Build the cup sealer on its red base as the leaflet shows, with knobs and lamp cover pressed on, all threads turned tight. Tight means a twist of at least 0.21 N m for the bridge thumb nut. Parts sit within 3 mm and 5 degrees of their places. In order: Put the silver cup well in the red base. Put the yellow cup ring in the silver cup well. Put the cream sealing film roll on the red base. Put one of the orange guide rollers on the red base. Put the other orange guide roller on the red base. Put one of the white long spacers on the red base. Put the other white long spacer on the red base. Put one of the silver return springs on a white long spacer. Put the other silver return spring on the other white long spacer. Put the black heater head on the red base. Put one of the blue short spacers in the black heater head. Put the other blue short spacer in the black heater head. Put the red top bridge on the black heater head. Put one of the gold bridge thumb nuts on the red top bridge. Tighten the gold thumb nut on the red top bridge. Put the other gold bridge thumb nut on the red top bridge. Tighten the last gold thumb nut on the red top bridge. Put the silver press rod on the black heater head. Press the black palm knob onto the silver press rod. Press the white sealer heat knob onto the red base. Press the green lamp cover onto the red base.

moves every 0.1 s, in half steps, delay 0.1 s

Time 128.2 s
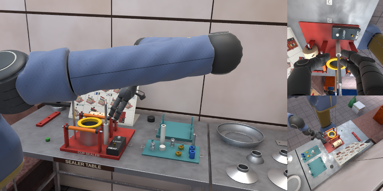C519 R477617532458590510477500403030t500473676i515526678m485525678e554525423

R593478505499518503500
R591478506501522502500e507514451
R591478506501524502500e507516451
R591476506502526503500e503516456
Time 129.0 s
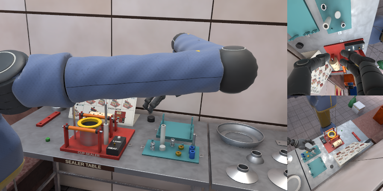C519 R517609536459588525447499415030t500473676i515526678m485525678e556531405

R570538503503524501500
R548562501503522501500
R523558500503514501500
R507540500
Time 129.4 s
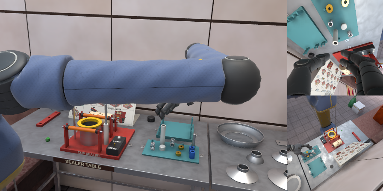C519 R532619537462586533434499425030t500473676i515526678m485525678e556536400

R497518499502502499500
hold
hold
hold
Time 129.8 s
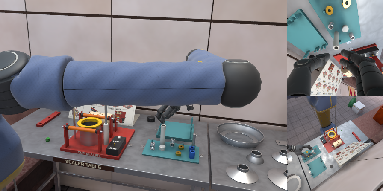C519 R532622537462586534433500426030t500473676i515526678m485525678e556538399

R498518497502502499500
R498538497e501502494
R498546497
R499544498
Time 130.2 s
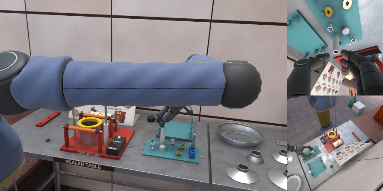C519 R532628537463586535432500427030t500473676i515526678m485525678e556538398

R498538497
R498524497
R496508498
R496500498
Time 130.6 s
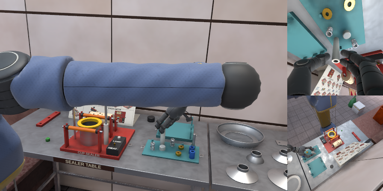C519 R532636537463586535432500427030t500473676i515526678m485525678e556539399

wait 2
Rt500505500i500495500m500495500
R499496498
Ri500495500m500495500
Rt500505500i500495500m500495500
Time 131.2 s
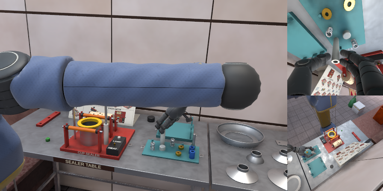C519 R532636537463586535432501427023t500477676i515523678m485522678e556540399

Rt500505500i500495500m500495500
Ri500495500m500495500
Rt500499500i500499500m500498500
Rt500505498i500496498m500496498
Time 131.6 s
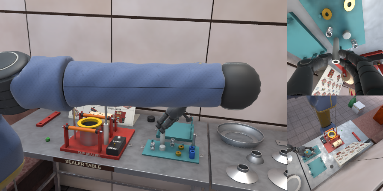C519 R532636537463586535432501427015t500480677i515519678m485518679e556540399

Rt500511496i500493497m500492497
Rt500516494i500490496m500489496
R497488499m500490496
R497474499i500489497m500488496
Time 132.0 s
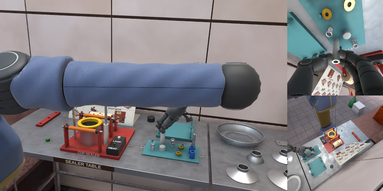C519 R532636537463586535432501427012t500482676i515517678m485517678e556540399

R497448499
R496416500
R490398499499496498500i500490496
R483396499499494498500
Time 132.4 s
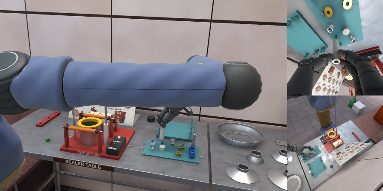C519 R532626537463586535432501427011t500483676i515516678m485517678e556539397

R473398503499494498500e499470513
R463400502499492498500
R452404502497490499500
R441414500497492499500
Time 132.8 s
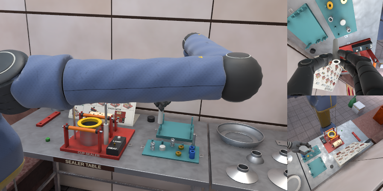C519 R527604537463587534435502424011t500483676i515516678m485517678e556533399

R430422501497492499500
R420432501497490499500
R412442503499490498500
R407452502499492498500e495470527
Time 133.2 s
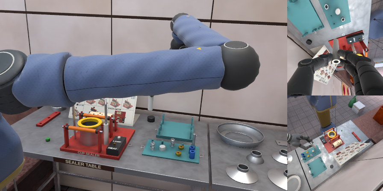C519 R513587537462588530440501420011t500483676i515516678m485517678e555527404

R403460500498492501500e494468528
R400466502498492501500
R400472502500492500500
R400476502500492500500
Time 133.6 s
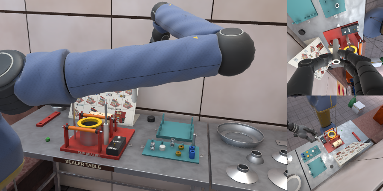C519 R489578538462589526445501416011t500483676i515516678m485517678e554519413

R398476500498492501500e489468542
R398474500497490499500
R400472502500490500500
R400476502500492500500
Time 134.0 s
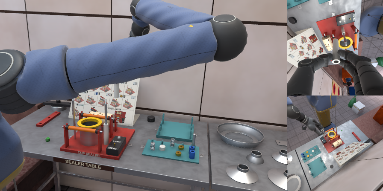C519 R467573538461589523451501413011t500483676i515516678m485517678e551511424

R400476502500492500500e481464549
R398476503500492500500e478460552
R397480501500492500500e476464555
R397484501500492500500e473468559
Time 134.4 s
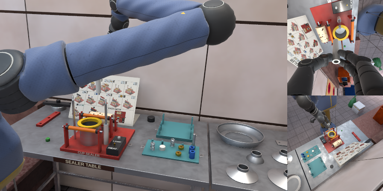C519 R447569538461590521456501410011t500483676i515516678m485517678e547503434

R398492500500492500500e471474563
R400504502498494501500e470480566
R420516501e478490552
R452522499501498502500
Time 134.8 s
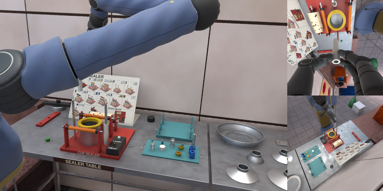C519 R425568539461590518460501408011t500483676i515516678m485517678e539495449

R482518497
R493508497
hold
hold
